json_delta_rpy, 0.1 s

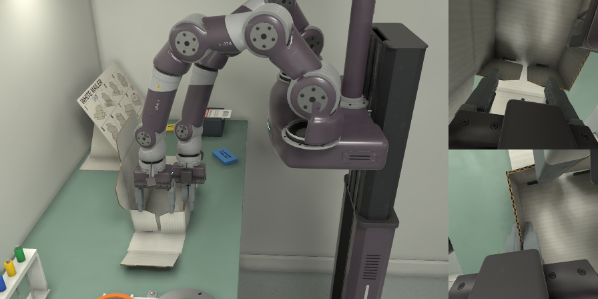R 371 48 892, 1 28 -96, 100 -2 1, 7. L 447 120 938, 2 1 -100, -100 1 -2, 74. Base. Camera 178 1079 1650, 7 -87 -48, -100 -7 -2

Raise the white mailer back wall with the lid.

{"right": {"position": {"x": -0.5, "y": 0.1, "z": 1.5}, "grip": 0.00}, "left": {"position": {"x": -0.3, "y": 0.8, "z": 0.0}, "rotation": {"roll": -0.1, "pitch": -0.1, "yaw": 0.1}, "grip": 0.80}}
